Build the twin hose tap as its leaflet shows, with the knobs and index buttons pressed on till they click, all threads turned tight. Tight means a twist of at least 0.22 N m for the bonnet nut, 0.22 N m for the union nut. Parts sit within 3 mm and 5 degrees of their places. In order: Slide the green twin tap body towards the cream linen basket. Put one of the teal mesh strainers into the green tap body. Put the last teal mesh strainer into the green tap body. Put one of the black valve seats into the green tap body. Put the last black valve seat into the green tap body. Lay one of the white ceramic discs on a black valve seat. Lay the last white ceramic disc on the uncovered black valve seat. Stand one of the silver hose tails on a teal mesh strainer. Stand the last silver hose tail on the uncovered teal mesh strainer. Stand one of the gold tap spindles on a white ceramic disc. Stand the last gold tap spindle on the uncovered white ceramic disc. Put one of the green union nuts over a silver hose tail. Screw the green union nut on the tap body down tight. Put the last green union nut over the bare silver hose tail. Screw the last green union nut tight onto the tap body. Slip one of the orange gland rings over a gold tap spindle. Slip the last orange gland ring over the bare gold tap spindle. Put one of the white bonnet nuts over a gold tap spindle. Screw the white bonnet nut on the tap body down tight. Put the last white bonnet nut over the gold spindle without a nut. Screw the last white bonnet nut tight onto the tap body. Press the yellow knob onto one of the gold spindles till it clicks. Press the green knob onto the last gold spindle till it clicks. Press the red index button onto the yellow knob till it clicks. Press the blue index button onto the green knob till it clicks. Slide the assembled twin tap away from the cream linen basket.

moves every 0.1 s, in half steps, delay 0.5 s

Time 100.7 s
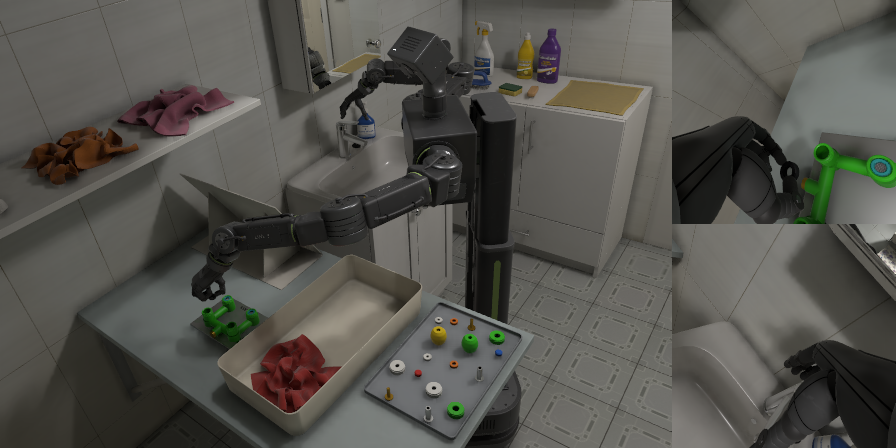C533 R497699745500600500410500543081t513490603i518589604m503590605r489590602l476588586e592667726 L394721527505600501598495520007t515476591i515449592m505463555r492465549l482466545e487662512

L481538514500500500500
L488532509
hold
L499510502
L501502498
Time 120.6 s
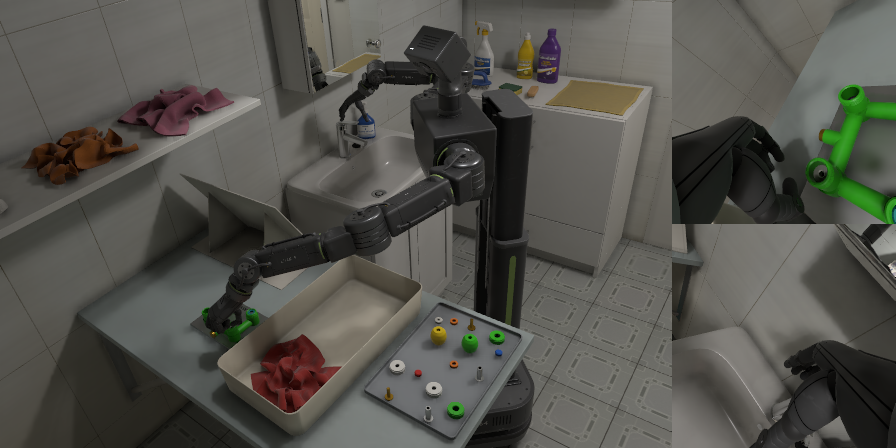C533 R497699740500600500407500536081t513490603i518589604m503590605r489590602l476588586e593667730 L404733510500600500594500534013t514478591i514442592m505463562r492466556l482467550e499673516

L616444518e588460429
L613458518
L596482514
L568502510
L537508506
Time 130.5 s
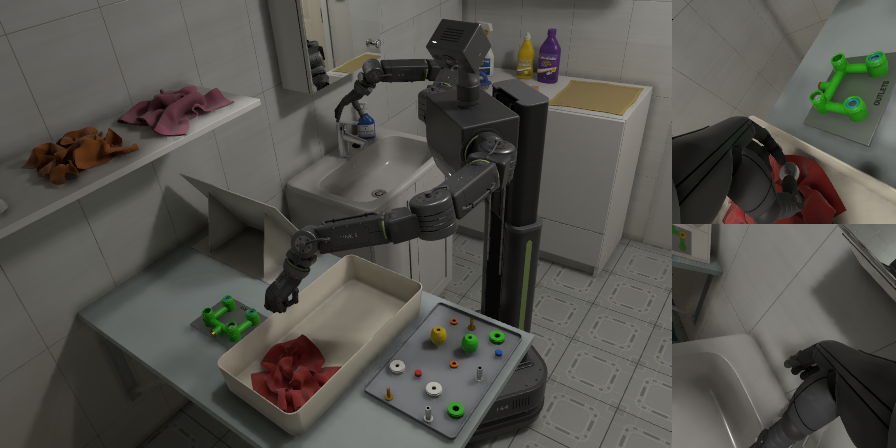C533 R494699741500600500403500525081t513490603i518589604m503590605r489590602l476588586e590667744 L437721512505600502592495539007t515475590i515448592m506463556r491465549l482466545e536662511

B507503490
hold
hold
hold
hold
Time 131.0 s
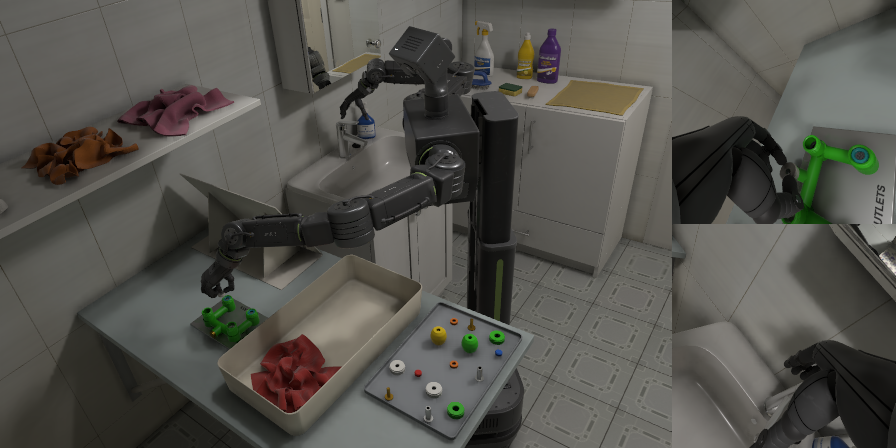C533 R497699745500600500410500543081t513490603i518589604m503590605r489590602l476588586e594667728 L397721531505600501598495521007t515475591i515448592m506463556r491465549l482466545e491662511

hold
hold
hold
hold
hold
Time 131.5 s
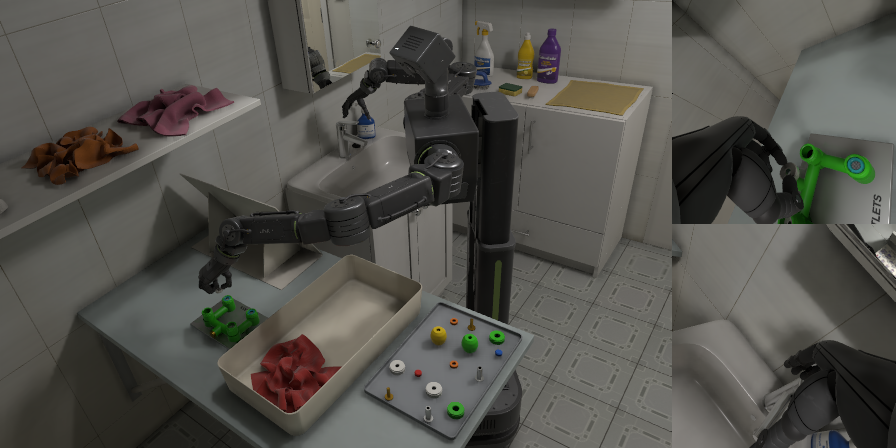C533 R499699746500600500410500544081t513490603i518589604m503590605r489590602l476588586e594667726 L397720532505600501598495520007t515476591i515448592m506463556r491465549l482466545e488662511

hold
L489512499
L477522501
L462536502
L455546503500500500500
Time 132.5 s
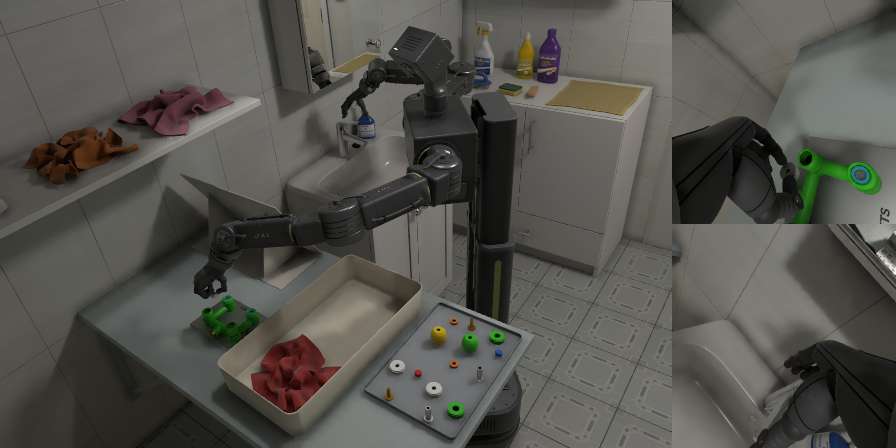C533 R499699746500600500410500544081t513490603i518589604m503590605r489590602l476588586e594667727 L392725532505600501598495520007t515476591i515448592m506463556r491465549l482466545e485664515

hold
hold
hold
hold
L504504497511500506500
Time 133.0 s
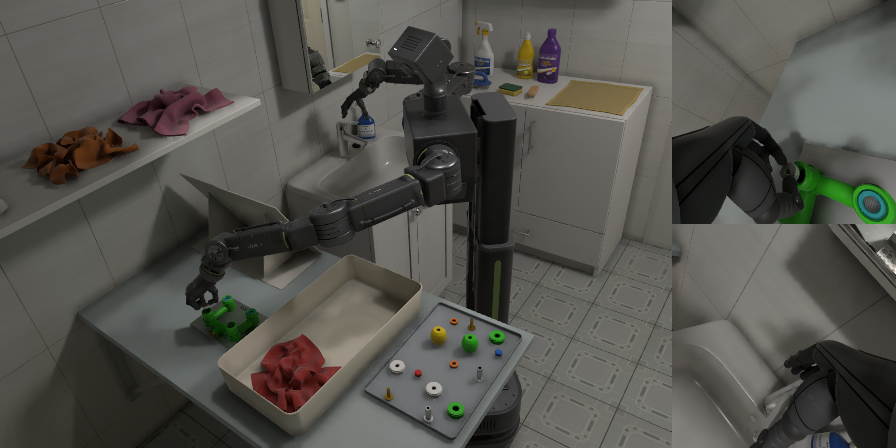C533 R498699746500600500410500544081t513490603i518589604m503590605r489590602l476588586e594667727 L385733533506600501598494520007t515476591i515448592m506463556r491465549l482466545e479672526

L506510494519500511500
L506512494520500509500
L506512494
L502508496505500503500
L503508499
hold
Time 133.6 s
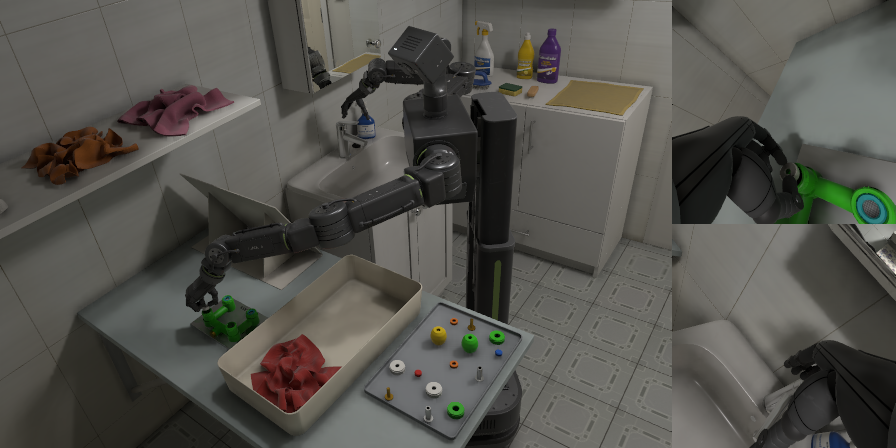C533 R498699746500600500410500544081t513490603i518589604m503590605r489590602l476588586e594667727 L385735533504600503598495520007t515476591i515448592m506463556r491465549l482466545e479673527

L503502499
hold
hold
hold
L503498499506500501500
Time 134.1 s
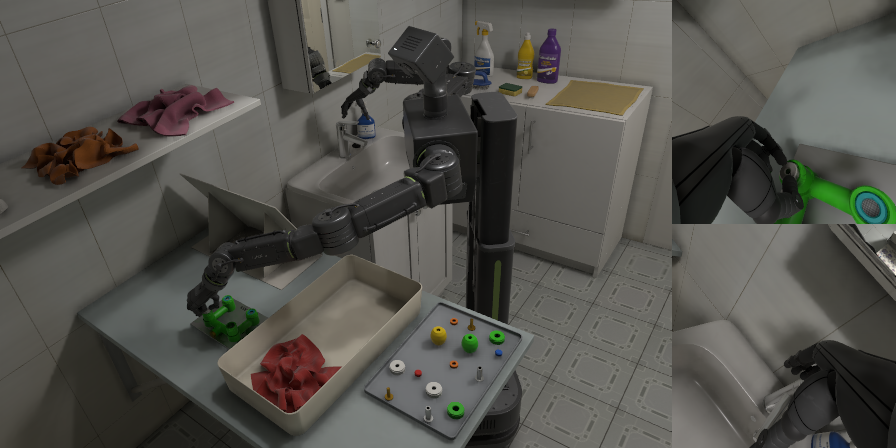C533 R498699746500600500410500544081t513490603i518589604m503590605r489590602l476588586e594667727 L385737533501599511598497519007t515475591i515448592m506463556r491465549l482466545e480676524

L504496497512500502500
L504496497516500504500
L504496497519500503500
L504498497519500503500
L504500497519498503500
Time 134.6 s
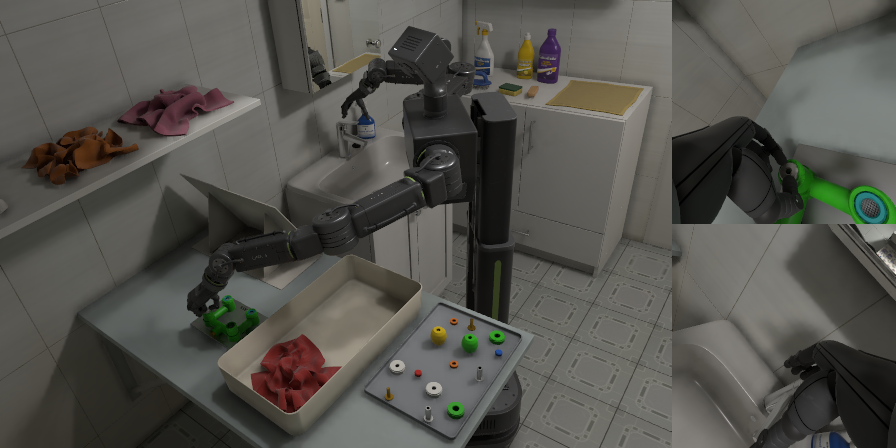C533 R498699746500600500410500544081t513490603i518589604m503590605r489590602l476588586e594667727 L385737533501599511598497519007t515475591i515448592m506463556r491465549l482466545e480676524

hold
hold
hold
L503500499502500501500
hold
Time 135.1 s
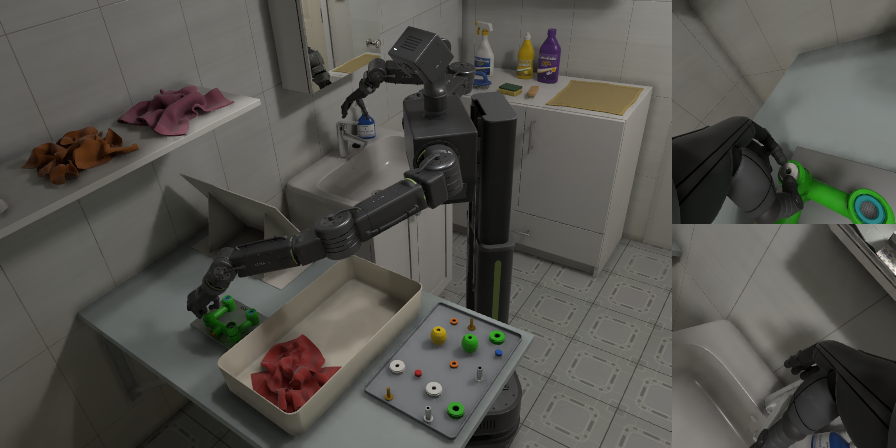C533 R498699746500600500410500544081t513490603i518589604m503590605r489590602l476588586e594667727 L385737533499597522598497519007t515475591i515448592m506463556r491465549l482466545e482678522

hold
hold
Lt500499500i500502499
Lt499500500i500501500
Lt500501500i500499500
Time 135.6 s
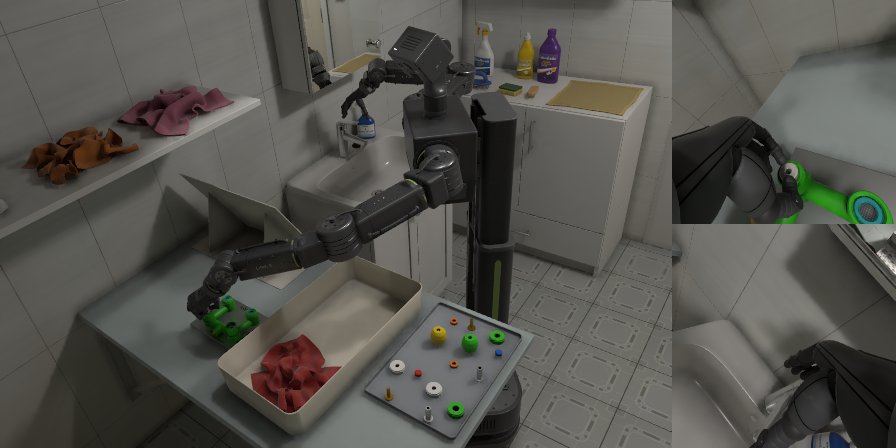C533 R498699746500600500410500544081t513490603i518589604m503590605r489590602l476588586e594667727 L385737533497596527598497520007t515475591i515448592m506463556r491465549l482466545e482679522

Lt500502500i500498500
Lt500503500i500497500
Lt500501500i499496500m500500503r500500502l500500501
Lm500500504
Lt500499500m500500505l500500501
Lr500500502l500500501
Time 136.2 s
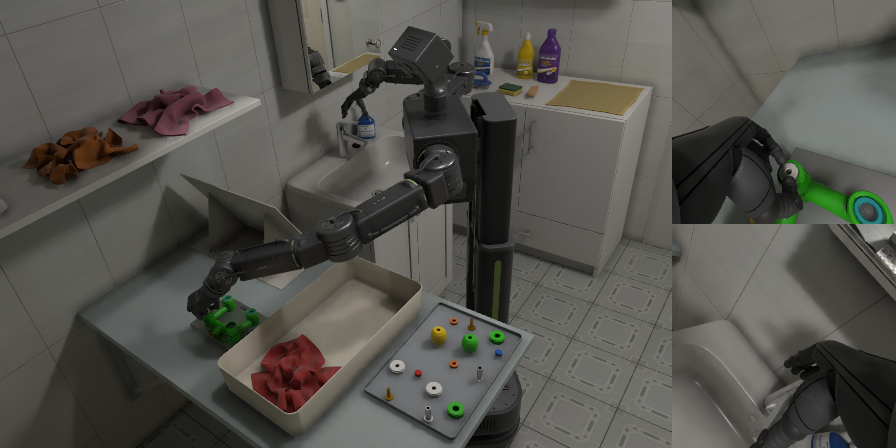C533 R498699746500600500410500544081t513490603i518589604m503590605r489590602l476588586e594667727 L385737533497596527598497520007t514476591i515448592m506463556r491465549l482466545e482679522

Ll500500501
Li500501500l500500501
Lm500500501r500500502l500500501
Ll500500501
hold
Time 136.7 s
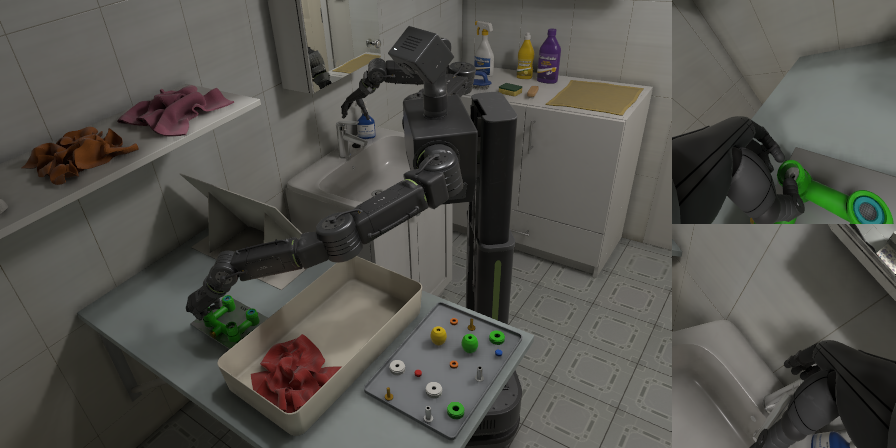C533 R498699746500600500410500544081t513490603i518589604m503590605r489590602l476588586e594667727 L385737533497596527598497520011t514478591i514444592m506463560r491465551l482466546e482679522

L503496499497500501500
L503490499489500499500r500501501
L502482496480500498500l500501501
L499476490474500497500
L496476482470500497500e487472516
L494484474470502497500l501500501e487474523
L493490471470500497500e488484525
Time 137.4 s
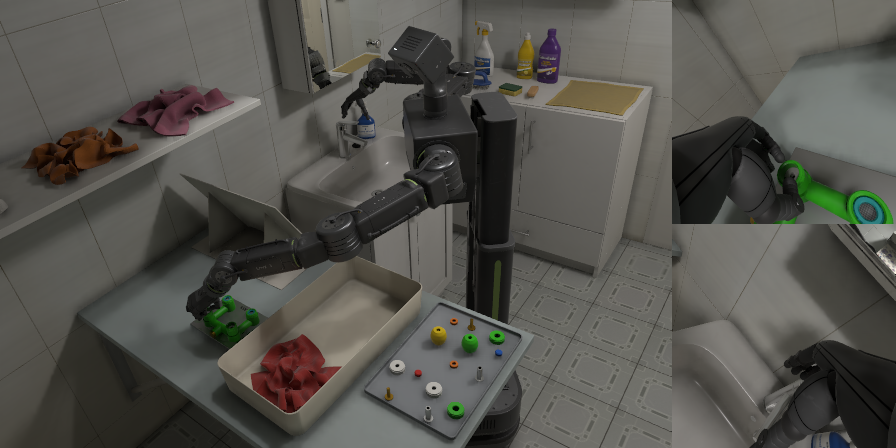C533 R498699746500600500410500544081t513490603i518589604m503590605r489590602l476588586e594667727 L385737533497597526598498520010t514477591i514444592m506464562r491465554l481466548e482679521

L496494477478500499500l501500501
Ll500501500
hold
hold
hold
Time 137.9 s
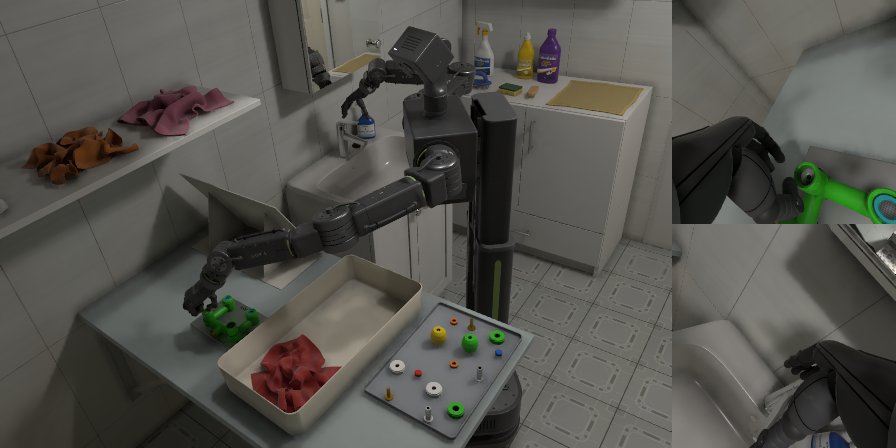C533 R499699746500600500410500544081t513490603i518589604m503590605r489590602l476588586e594667727 L384733529499600507598499520010t514477591i514445592m506464562r492466555l482467550e481674523

L510492494t500501500i500498500
L519486490500502500500
L532476483
L544468478502504501500t500501500
L557458472
L567452469503504499500
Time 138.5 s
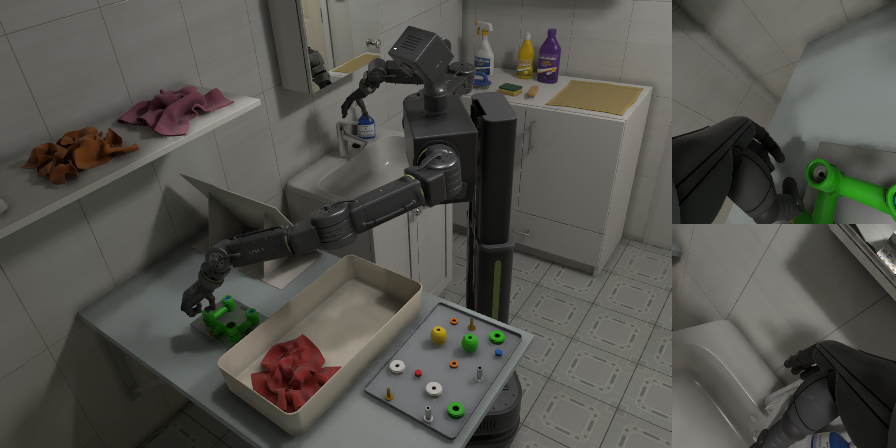C533 R499699746500600500410500544081t513490603i518589604m503590605r489590602l476588586e594666726 L383733527500600499598500520010t514477591i514445592m506464562r492466555l482467550e480673525

L578446463501506498500
L581448460e571468425
L575466464501506498500e563474439
L561490472e553490454
L539502483e531500473
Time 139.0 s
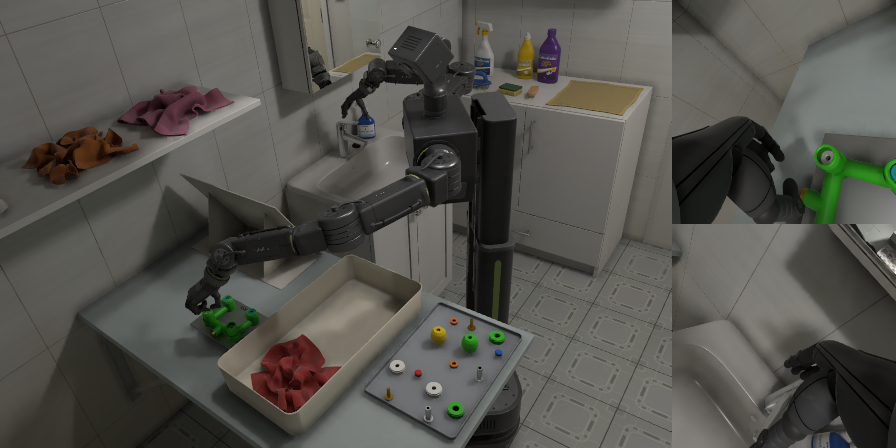C533 R498699746500600500410500544081t513490603i518589604m503590605r489590602l476588586e594666726 L390728524499600499598501518012t514478591i514443592m506463562r492466555l482467550e486668514

Le513502489
hold
hold
hold
hold
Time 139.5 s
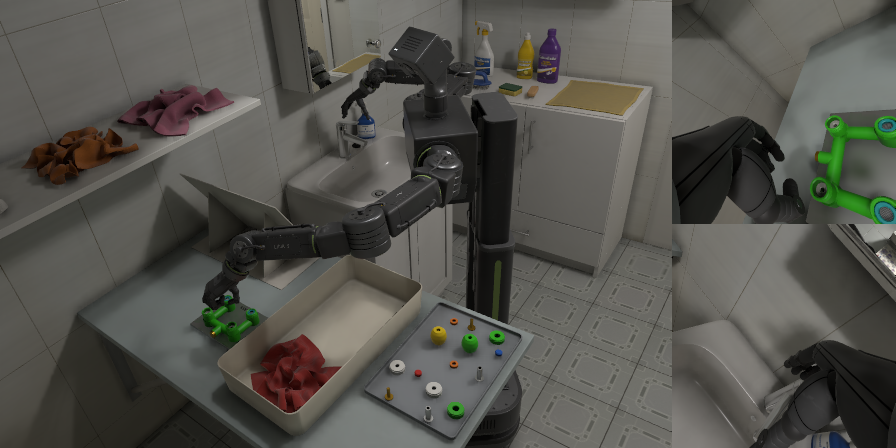C533 R499699745500600500410500544081t513490603i518589604m503590605r489590602l476588586e594667727 L405720516499600499599501515013t514478591i514443592m506463562r492466555l482467550e499662500

B498501504
B493504514
B486508529
B479511544
B472514557
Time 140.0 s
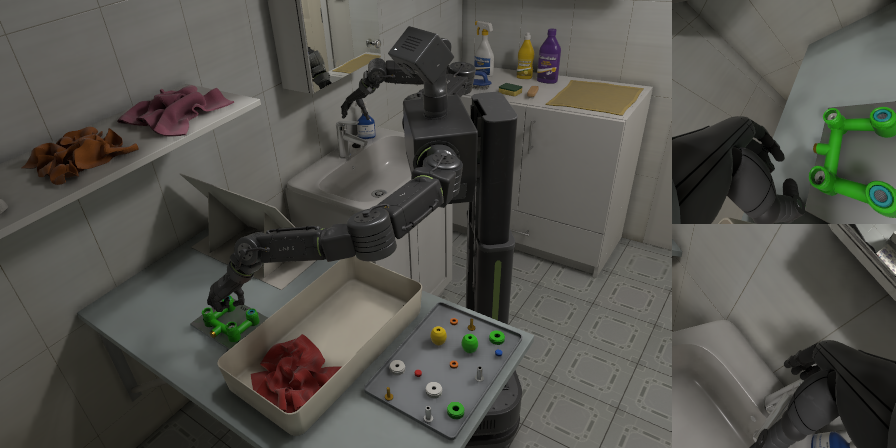C533 R498699746500600500410500544081t513490603i518589604m503590605r489590602l476588586e593667727 L407721516500600500599500514013t514478591i514443592m506463562r492466555l482467550e501663498

B468516565
B465517571
B464517573
B465517571
B469516564
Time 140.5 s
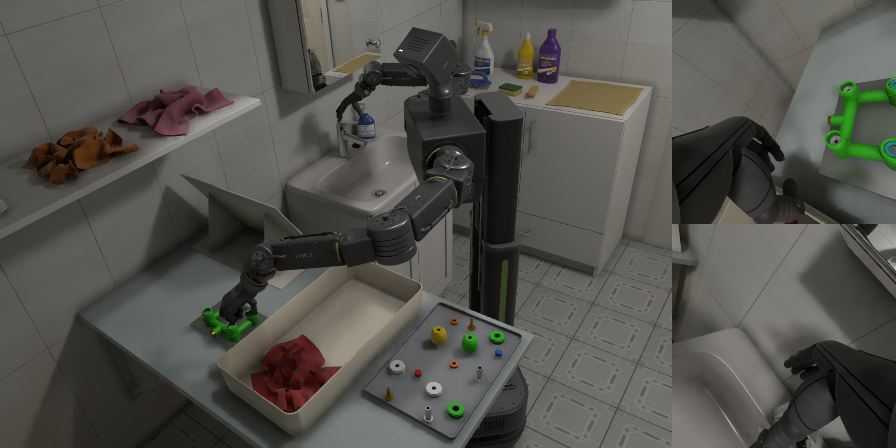C533 R493700737500600499407500536081t513490603i518589604m503590605r489590602l476588586e590667725 L420721501500600500597500522013t514478591i514443592m506463562r492466555l482467550e516663490

B473513555
B479510543
B486507528
B494504513
hold
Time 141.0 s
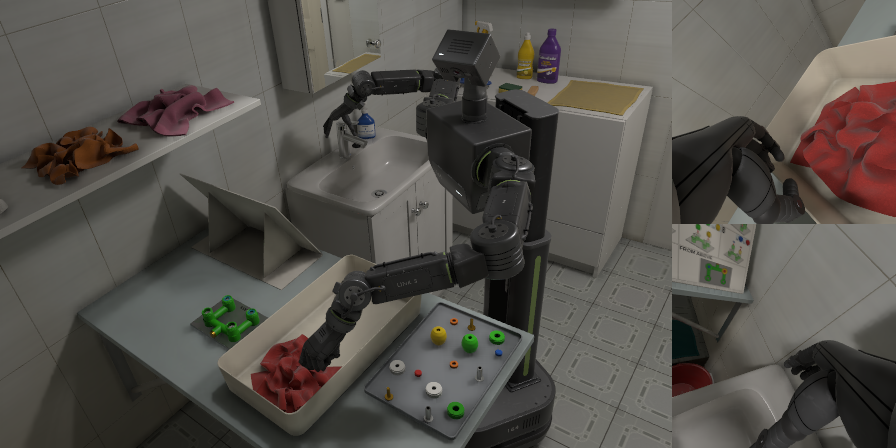C533 R483699706500600500401500512081t513490603i518589604m503590605r489590602l476588586e579667720 L472721459500600500589500546013t514478591i514443592m506463562r492466555l482467550e567663474

hold
hold
hold
hold
hold
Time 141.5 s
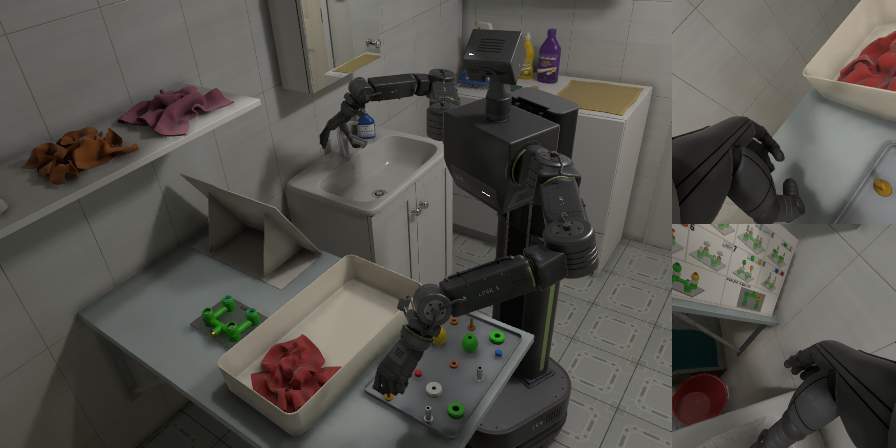C533 R481699689500600500400500498081t513490603i518589604m503590605r489590602l476588586e573667716 L505720443500600500581500558013t514478591i514443592m506463562r492466555l482467550e596663470

hold
hold
L513510501
L530522502
L547536502500502500500
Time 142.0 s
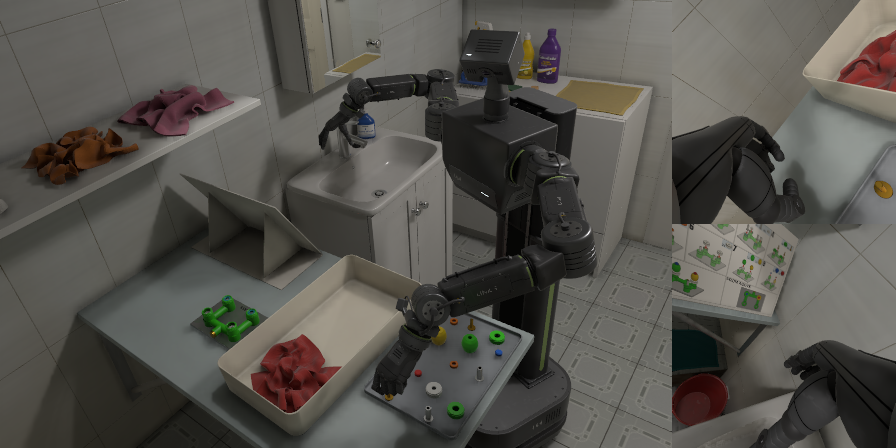C533 R480699689500600500400500498081t513490603i518589604m503590605r489590602l476588586e573667716 L504721443500600500581500558013t514478591i514443592m506463562r492466555l482467550e596663470

L559548501
L562554502500504500500
L562556502
L553552503
L543548503
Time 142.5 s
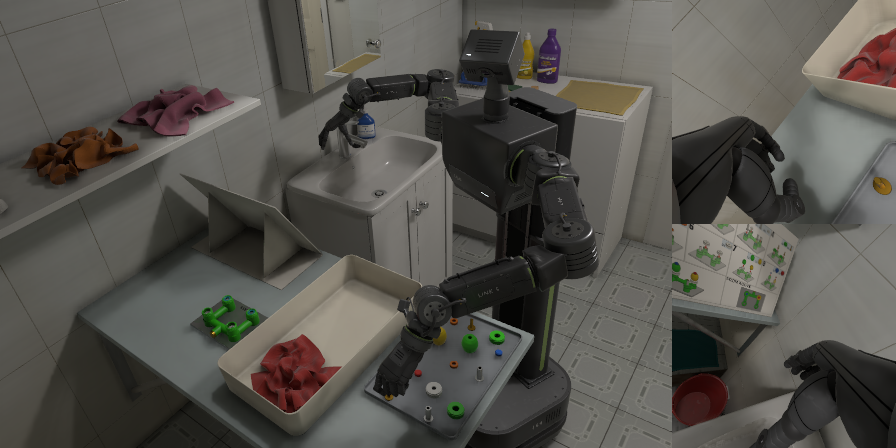C533 R480699689500600500400500498081t513490603i518589604m503590605r489590602l476588586e573667716 L505722443500600500581500558013t514478591i514443592m506463562r492466555l482467550e597663470

L530540502502502499500
L520532501
L512520499
hold
hold
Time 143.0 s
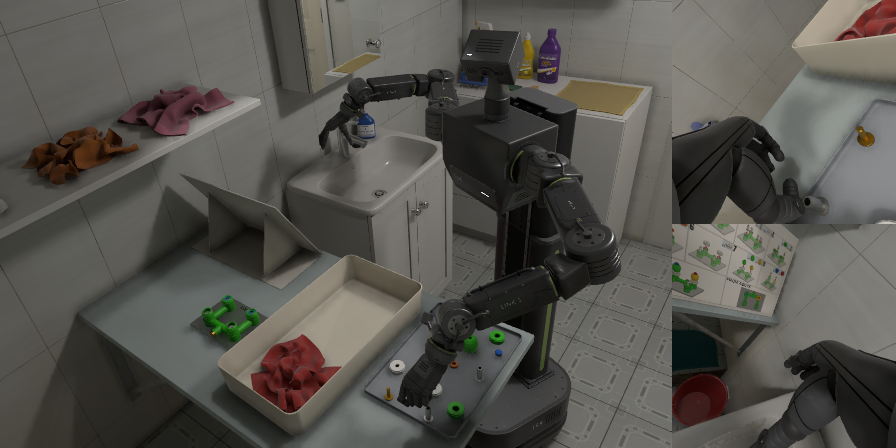C533 R480699689500600500400500498081t513490603i518589604m503590605r489590602l476588586e573667716 L517733443500600500582500557013t514478591i514443592m506463562r492466555l482467550e607667469

hold
L501498502
hold
L501504502498500501500
L501514502
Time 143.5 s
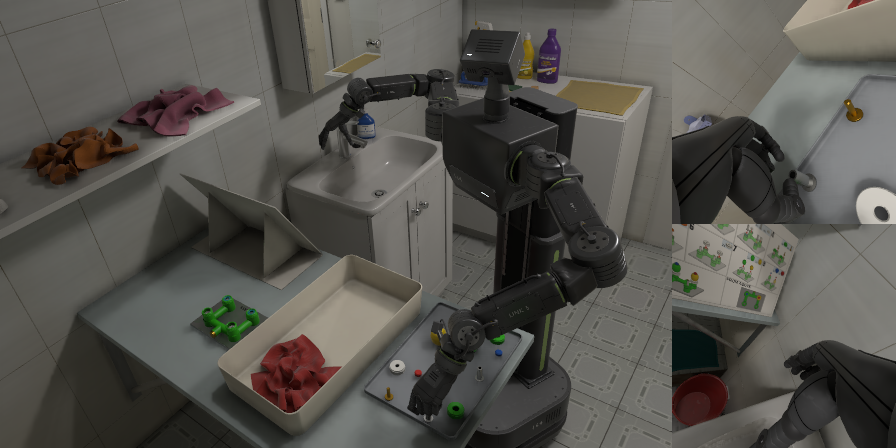C533 R480699689500600500400500498081t513490603i518589604m503590605r489590602l476588586e573667716 L521740443501600500583499556013t514478591i514443592m506463562r492466555l482467550e610669469

L502524503499500503500
L501526502
L503524501
L502516499
L501510502
hold
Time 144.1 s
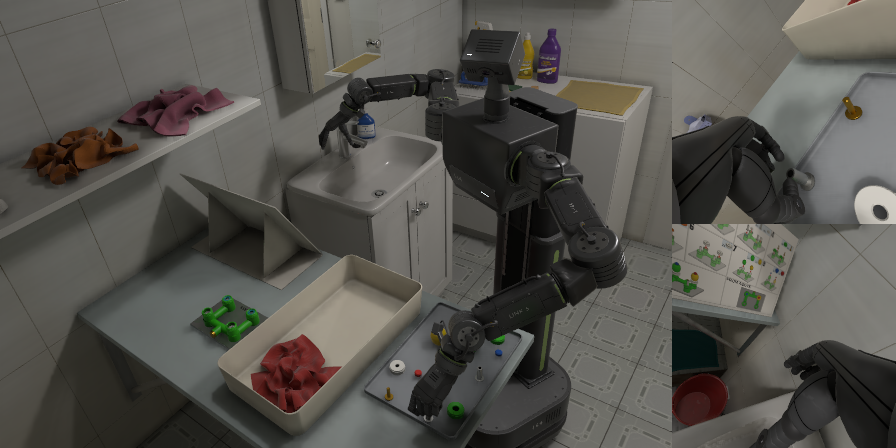C533 R480699689500600500400500498081t513490603i518589604m503590605r489590602l476588586e573667716 L521741443500600500583500556013t514478591i514443592m506463562r492466555l482467550e609669469

L501502502
hold
hold
hold
Lt500497500i500504500
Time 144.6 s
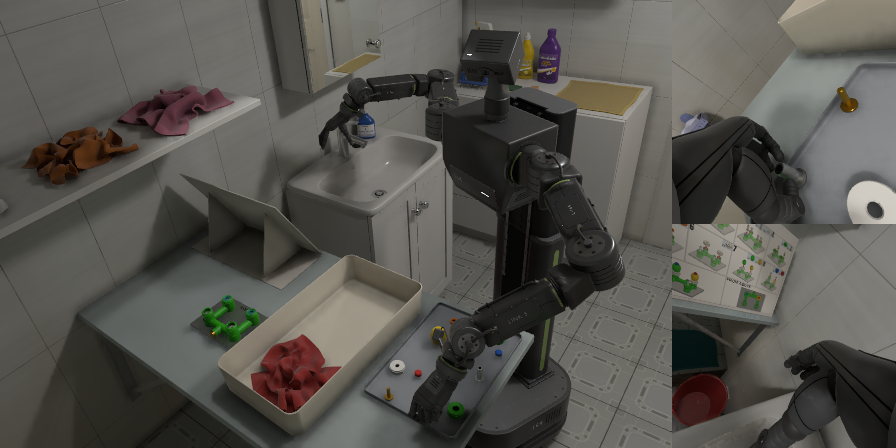C533 R480699689500600500400500498081t513490603i518589604m503590605r489590602l476588586e573667716 L521745443499600500583501556013t514478591i514443592m506463562r492466555l482467550e609671469

Lt500495500i500506500
Li501506500
Li501506500
Li501506500
Lt500499500i500506500
Lt500501499i500502498
Lt501498498i501503497m500500498r500500499l501499499
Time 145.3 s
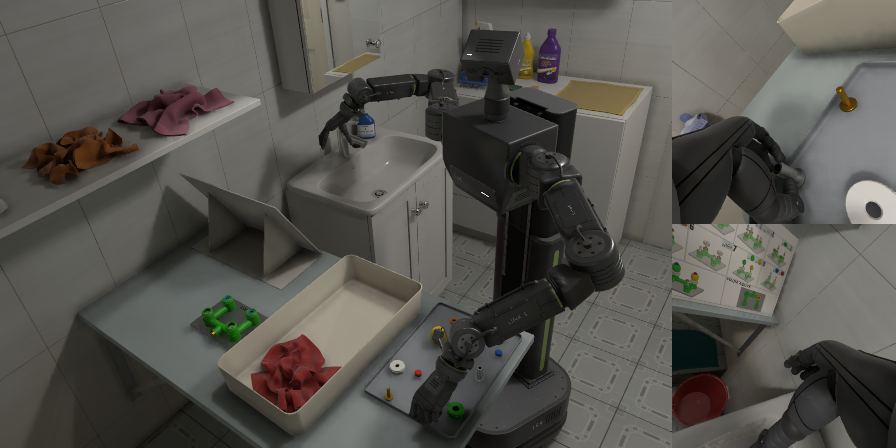C533 R480699689500600500400500498081t513490603i518589604m503590605r489590602l476588586e573667716 L521745443499600500583501556009t514476591i514446592m506463562r492466555l482467550e608671469

L503498501i501502498m500500497r500500497l501500498
L501490502t501496499i501503499l501500498
L501478502i500503499m500500497l500500498e502486499
L496468505i500504499m500500497r500500498l500500498
L491460508t500496499
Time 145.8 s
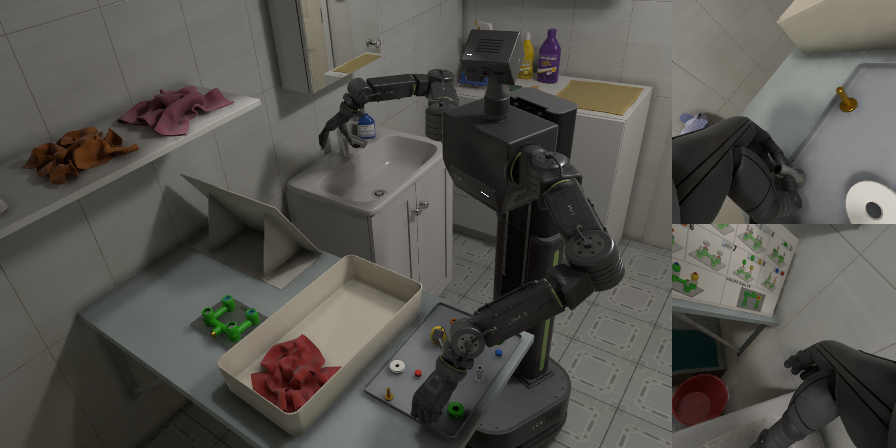C533 R480699689500600500400500498081t513490603i518589604m503590605r489590602l476588586e573667716 L521745443499600500583501556004t514475591i515452593m506463562r492466555l482467550e608671469

L481454515
L470450523
L457448533500502500500m500500499r500499499l500499499
L446448541
L434446552
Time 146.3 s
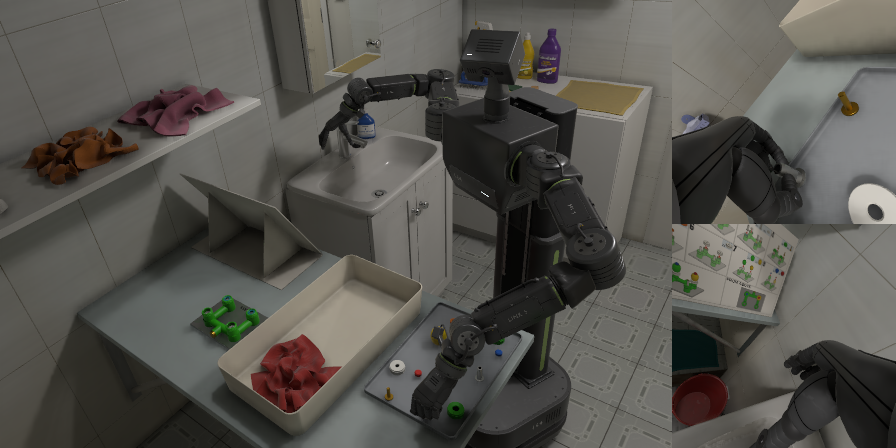C533 R480699689500600500400500498081t513490603i518589604m503590605r489590602l476588586e573667716 L521743444499600500583501556003t515474590i515453592m506463558r492466552l482467547e609670469

L425448560500502500500
L417448566e424476513
L410450570500502500500
L405452571500502500500
L404452572
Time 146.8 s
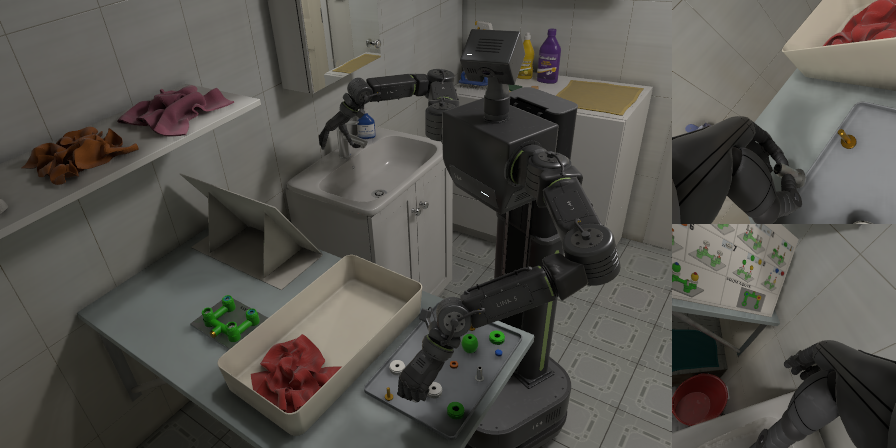C533 R480699689500600500400500498081t513490603i518589604m503590605r489590602l476588586e573667716 L514733448499600500583501555003t514474590i515453592m506463556r492466550l482466545e605667469

L404454572500502500500
L405458574
L405464574498504501500e407486548
L408472571e410488553
L422488560e421496551
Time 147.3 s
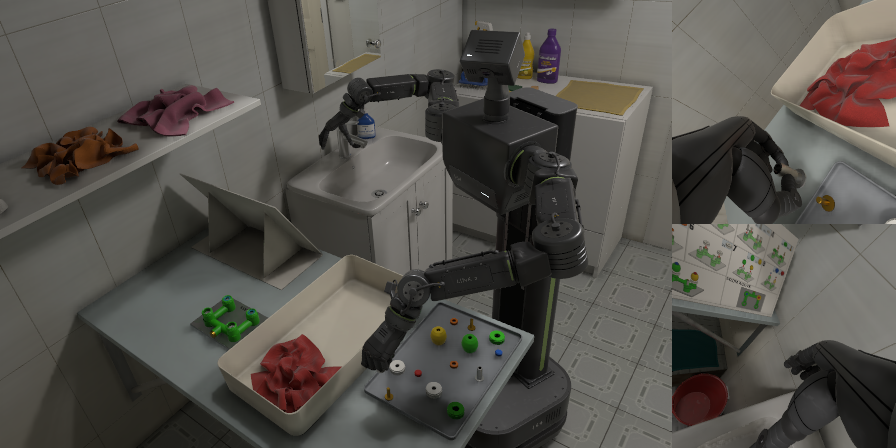C533 R480699689500600500400500498081t513490603i518589604m503590605r489590602l476588586e573667716 L496722462500600500584500554003t514474590i515453592m506463556r492466550l482466545e590663472

L442504546e441504542
L467510527
L486506512
hold
hold
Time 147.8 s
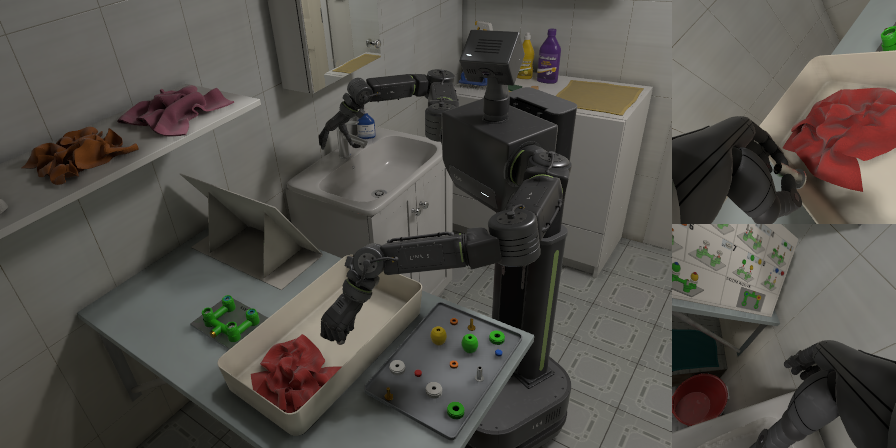C533 R480699689500600500400500498081t513490603i518589604m503590605r489590602l476588586e573667716 L475714477500600500585500553003t514474590i515453592m506463556r492466550l482466545e570660481

hold
hold
B503497495
B511489481
B521479463
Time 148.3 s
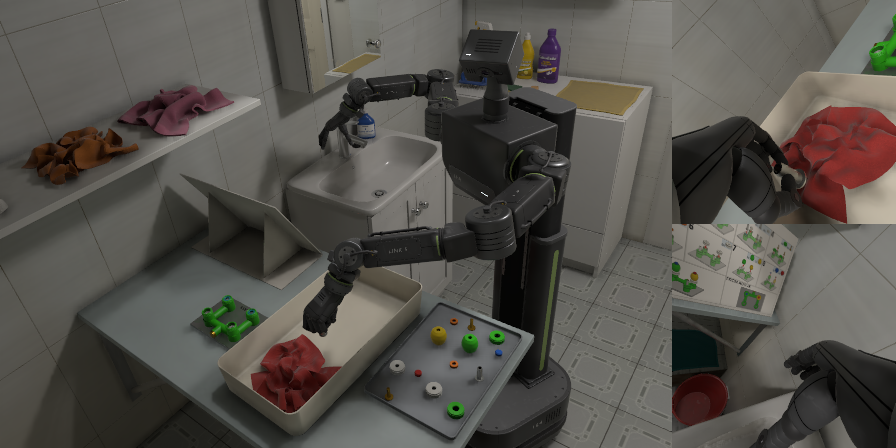C533 R480699689500600500400500498081t513490603i518589604m503590605r489590602l476588586e573667716 L467715483500600499585500553003t514474590i515453592m506463556r492466550l482466545e562660486

B529471451
B531469448
B526473455
B517482470
hold
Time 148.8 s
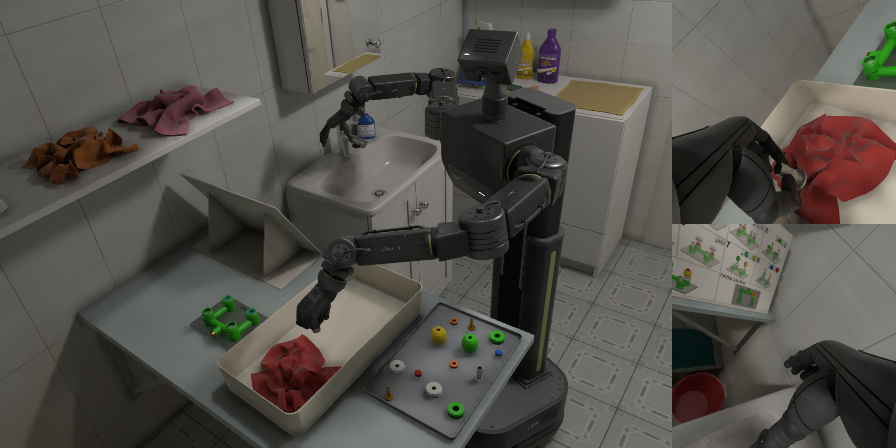C533 R481698694499600500400499502081t513490603i518589604m503590605r489590602l476588586e573667717 L460715489499600500587501549003t514474590i515453592m506463556r492466550l482466545e557660488

hold
L510498490
hold
hold
hold
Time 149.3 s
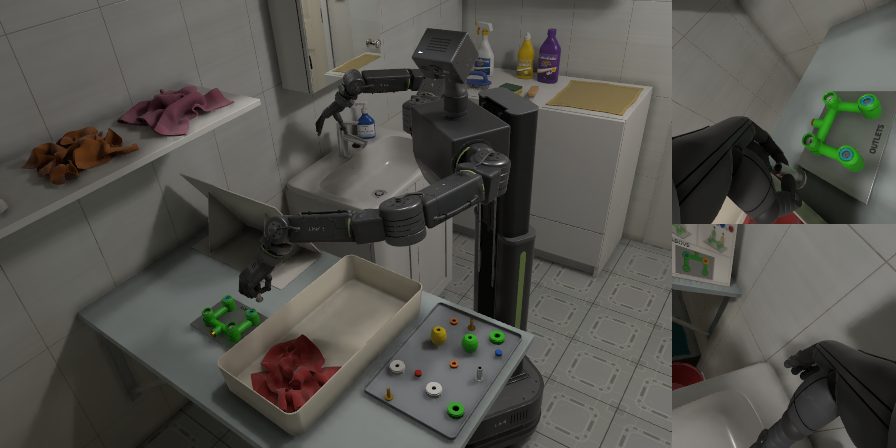C533 R476700720501600499401501517081t513490603i518589604m503590605r489590602l476588586e575667727 L425716520500600499593500536003t514474590i515453592m506463556r492466550l482466545e521660503

hold
hold
hold
hold
hold
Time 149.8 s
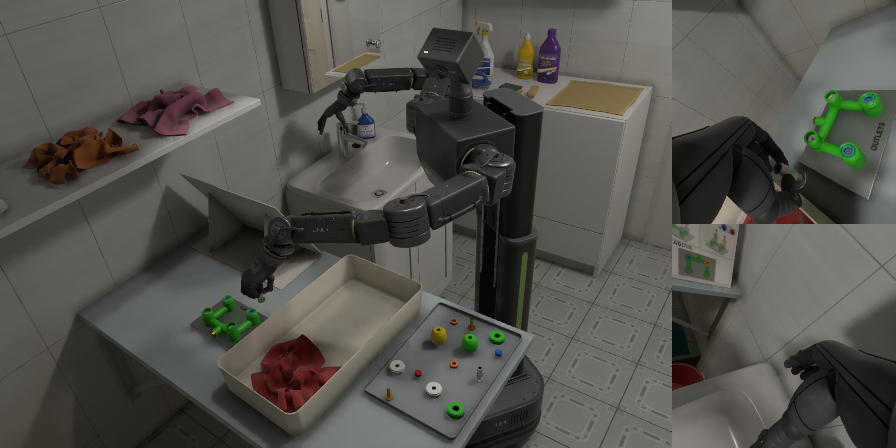C533 R478699718500600500401500516081t513490603i518589604m503590605r489590602l476588586e574667727 L427715518500600500593501536003t514474590i515453592m506463556r492466550l482466545e521660504

hold
hold
L493510510
L480524522
L463542539
